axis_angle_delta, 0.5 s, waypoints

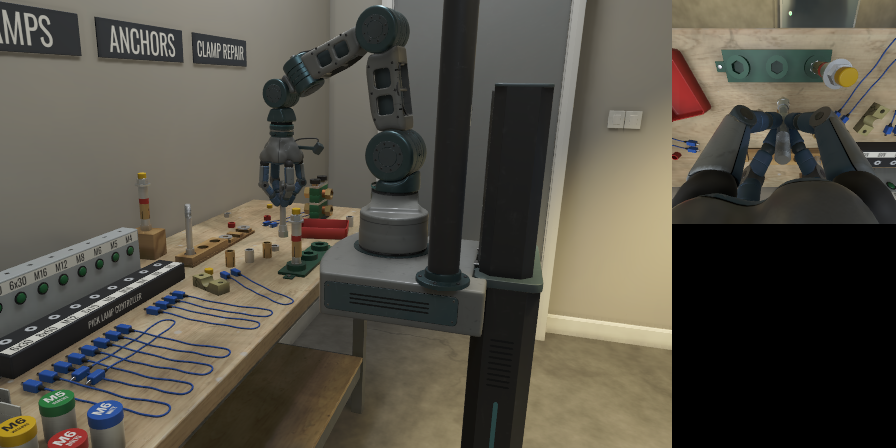R 390 -203 162, 1 0 -100, 71 71 1, 10, tips 0 -16 157, 14 0 157, 0 13 157, -15 0 157. Base. Camera -147 1024 452, 29 -92 -26, -95 -31 1

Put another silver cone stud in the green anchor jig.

position: -6.5 -1.4 -1.8; rotation: 0.26 0.96 0.03 0.4; gripper: 0.0; thumb: 0.0 1.3 -0.7; index: -2.1 0.0 -1.3; middle: 0.0 -2.3 -1.4; ring: 2.2 0.0 -1.3
